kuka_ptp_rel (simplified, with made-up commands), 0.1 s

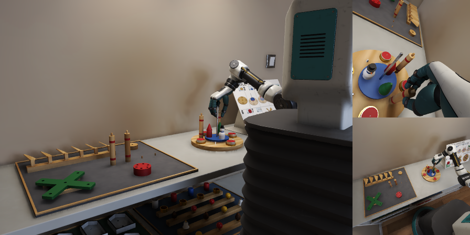R joints 38 26 82 58 -98 -51, 550 -311 945, 0 3 -100, 52 86 2, 14, tips 15 31 125, 24 61 126, 6 61 125, -10 40 66, -22 39 60. Torso joints 377. Base. Camera -259 782 1205, 70 -69 -20, -70 -71 0

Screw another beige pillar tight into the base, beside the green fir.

PTP_REL {A1 -0.02, A2 0.02, A3 0.09, A4 -0.01, A5 -0.09, A6 -0.01}
GRIP(0.0)
SET_thumb({thumb_x -0.3, thumb_y 1.2, thumb_z 0.0})
SET_ring({ring_x 0.0, ring_y 0.0, ring_z -0.9})
SET_little({little_x 0.0, little_y 0.0, little_z -0.9})
